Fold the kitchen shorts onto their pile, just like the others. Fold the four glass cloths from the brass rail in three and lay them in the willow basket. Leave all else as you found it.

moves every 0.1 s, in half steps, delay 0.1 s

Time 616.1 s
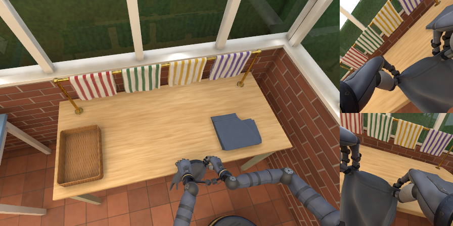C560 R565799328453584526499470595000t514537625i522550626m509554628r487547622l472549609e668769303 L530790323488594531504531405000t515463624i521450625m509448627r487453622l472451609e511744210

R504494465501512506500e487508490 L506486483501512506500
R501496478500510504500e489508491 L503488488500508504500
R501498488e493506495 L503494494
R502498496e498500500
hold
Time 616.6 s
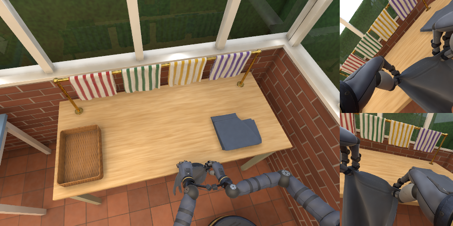C560 R565798323453583529505470595000t514538625i522550626m509554628r487547622l472549609e666771301 L531788321487594531498531405000t515463624i521450625m509448627r487453622l472451609e510742207

hold
hold
hold
L500496500
R500500500500500502500
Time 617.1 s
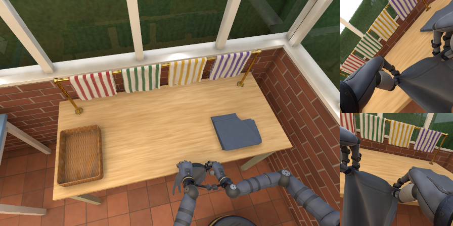C560 R565798323453583529505470595000t514538625i522550626m509554628r487547622l472549609e666771301 L531788321487594531498531405000t515463624i521450625m509448627r487453622l472451609e510742207

hold
L500498498
hold
hold
hold
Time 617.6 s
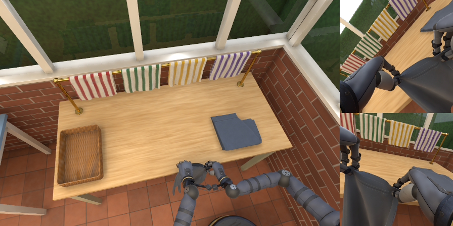C560 R565798323452583529505470595000t514538625i522550626m509554628r487547622l472549609e666771301 L531788321487594531498531405000t515463624i521450625m509448627r487453622l472451609e510742207

hold
hold
hold
hold
hold
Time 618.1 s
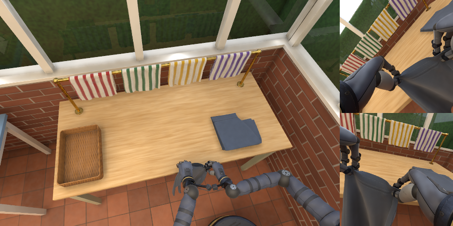C560 R565799323452583529505470595000t514538625i522550626m509554628r487547622l472549609e666771301 L531788321487594531498531405000t515463624i521450625m509448627r487453622l472451609e510742207

hold
hold
hold
hold
hold
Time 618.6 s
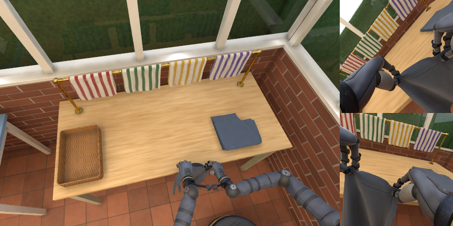C560 R565799323452583529505470595000t514538625i522550626m509554628r487547622l472549609e666771301 L531788321487594531498531405000t515463624i521450625m509448627r487453622l472451609e510742207

hold
hold
hold
hold
hold
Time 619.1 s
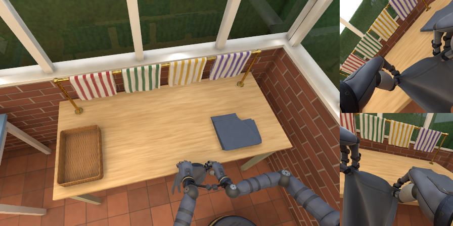C560 R565799323452583529505470595000t514538625i522550626m509554628r487547622l472549609e666771301 L531788321487594531498531405000t515463624i521450625m509448627r487453622l472451609e510742207

hold
hold
hold
hold
hold
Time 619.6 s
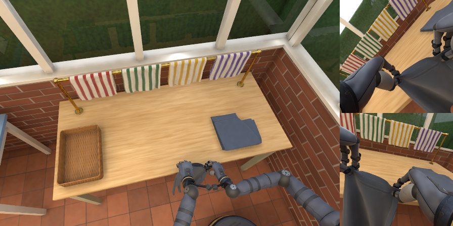C560 R565799323452583529505470595000t514538625i522550626m509554628r487547622l472549609e666771301 L531788321487594531498531405000t515463624i521450625m509448627r487453622l472451609e510742207

hold
hold
hold
hold
hold
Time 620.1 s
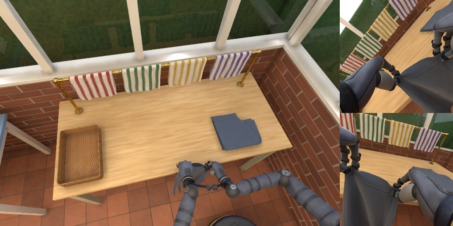C560 R565799323452583529505470595000t514538625i522550626m509554628r487547622l472549609e666771301 L531788321487594531498531405000t515463624i521450625m509448627r487453622l472451609e510742207

hold
hold
hold
hold
hold
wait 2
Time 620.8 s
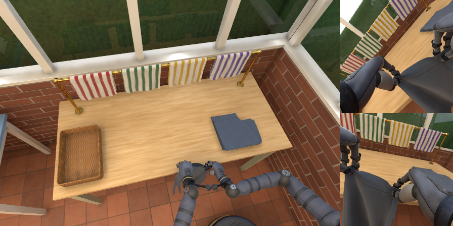C560 R565799323452583529505470595000t514538625i522550626m509554628r487547622l472549609e666771301 L531788321487594531498531405000t515463624i521450625m509448627r487453622l472451609e510742207

hold
hold
hold
hold
hold
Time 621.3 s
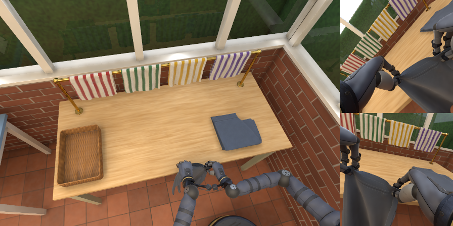C560 R565799323452583529505470595000t514538625i522550626m509554628r487547622l472549609e666771301 L531788321487594531498531405000t515463624i521450625m509448627r487453622l472451609e510742207

hold
hold
hold
hold
hold
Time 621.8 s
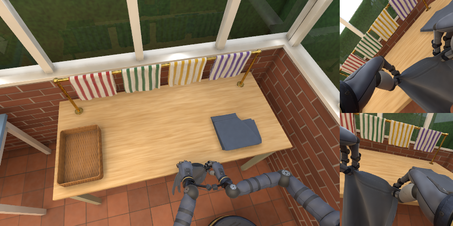C560 R565799323452583529505470595000t514538625i522550626m509554628r487547622l472549609e666771301 L531788321487594531498531405000t515463624i521450625m509448627r487453622l472451609e510742207

hold
hold
hold
hold
R500500502500500498500 L498502504500502498500
R499504508498502496500 L497508510498502496500
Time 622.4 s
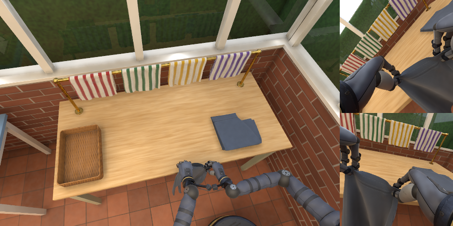C560 R565799324452583529505470595000t514538625i522550626m509554628r487547622l472549609e666771301 L531788321488594531498531405000t515463624i521450625m509448627r487453622l472451609e510742207

R496508515497502492500 L494516519497502494500
R494512519497502490500 L493520525495504493500
R495514523495502491500 L491526529495506491500
R493514527495502489500 L490528533495506489500
R491512529495502489500 L488528536495504489500
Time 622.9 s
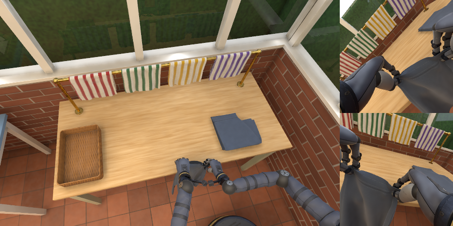C560 R563802329460588526504473596000t514538625i522550626m509554628r487547622l472549609e662769300 L529794328496596527497527404000t515463624i521450625m509448627r487453622l472451609e512742214

R492512531495504489500 L488526536495504489500
R492512531494502487500 L488526538495504489500
R492510531494502487500 L486526538495504489500
R490508535497502488500e473478497 L486526538495504489500
R490508535497500488500e471476497 L486524538495504491500
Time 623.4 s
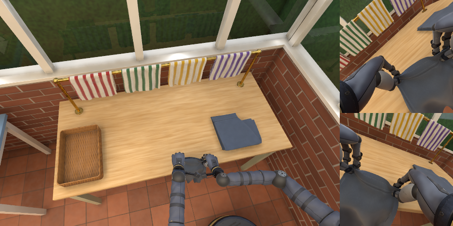C560 R561806338471593523504477597000t514538625i522550626m509554628r487547622l472549609e656765299 L526802338508597522496522403000t515463624i521450625m509448627r487453622l472451609e518746226

R490508531497500488500e472470499 L488522536497504490500
R491508529497502490500e474468499 L492518531497502492500
R493504523497500494500e478474501 L493514525497502494500
R496502517498500496500e486480500 L494508519
L499504508500500498500
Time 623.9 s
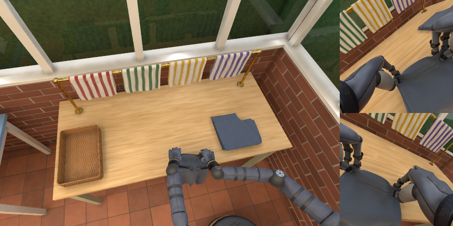C560 R559808344479596520502480598000t514538625i522550626m509554628r487547622l472549609e649758299 L524806345515597519495520402000t515463624i521450625m509448627r487453622l472451609e527751236

R500498502 L500500502
hold
hold
hold
hold
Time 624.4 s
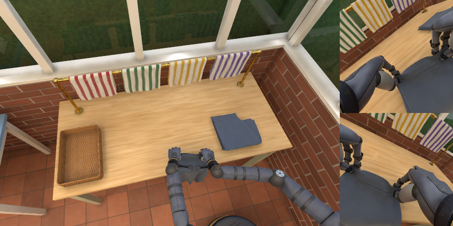C560 R559808345479596519502480598000t514538625i522550626m509554628r487547622l472549609e649758299 L524807346516597519495520402000t515463624i521450625m509448627r487453622l472451609e527751237

R500500502 L500500500
hold
R500500502 L500500502
hold
hold
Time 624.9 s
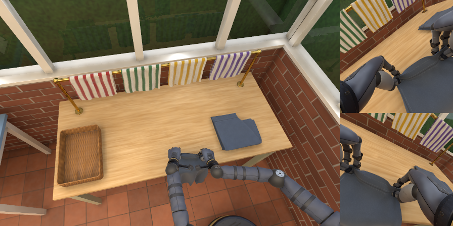C560 R559808345479596520502480598000t514538625i522550626m509554628r487547622l472549609e649758299 L524807346516597519495520402000t515463624i521450625m509448627r487453622l472451609e527751237

L500500500
hold
hold
hold
hold
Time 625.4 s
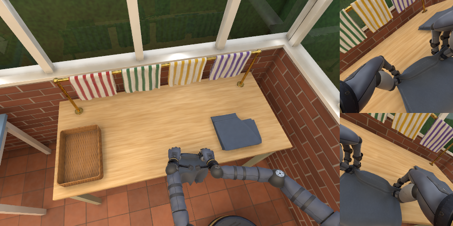C560 R559808345479596520502480598000t514538625i522550626m509554628r487547622l472549609e649758299 L524807346516597519495520402000t515463624i521450625m509448627r487453622l472451609e527751237

hold
hold
hold
hold
hold
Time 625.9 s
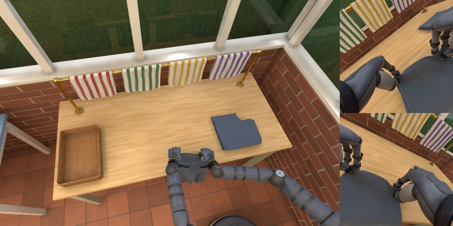C560 R559808345479596520502480598000t514538625i522550626m509554628r487547622l472549609e649758299 L524807346516597519495520402000t515463624i521450625m509448627r487453622l472451609e527751237

hold
hold
hold
hold
hold
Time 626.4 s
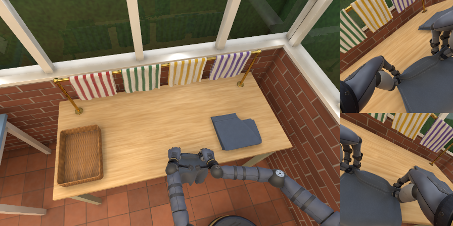C560 R559808345479596520502480598000t514538625i522550626m509554628r487547622l472549609e649758299 L524807346516597519495520402000t515463624i521450625m509448627r487453622l472451609e527751237

hold
hold
hold
hold
hold
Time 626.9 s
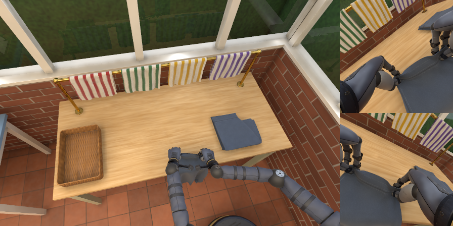C560 R559808345479596520502480598000t514538625i522550626m509554628r487547622l472549609e649758299 L524807346516597519495520402000t515463624i521450625m509448627r487453622l472451609e527751237

hold
hold
hold
hold
hold
